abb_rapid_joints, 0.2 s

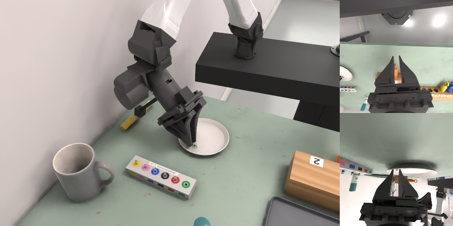R joints -24 37 99 51 43 -100, 438 -367 17, 22 70 -67, -95 30 0, 14. L joints 51 31 80 68 90 52, 272 -19 110, 0 -1 -100, -1 100 -1, 14. Camera 862 -247 489, -70 -28 -66, -35 94 -3
T_ROB_R: MoveAbsJ [-24.4,36.9,98.9,51.5,42.9,-99.8], vmax, fine, tool0;
T_ROB_R: g_MoveTo 14.2;
T_ROB_L: MoveAbsJ [51.1,30.9,80.1,68.3,89.8,51.8], vmax, fine, tool0;
T_ROB_L: g_MoveTo 13.7;

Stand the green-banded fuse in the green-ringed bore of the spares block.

T_ROB_R: MoveAbsJ [-24.4,37.0,98.7,51.5,42.8,-99.8], vmax, fine, tool0;
T_ROB_R: g_MoveTo 13.8;
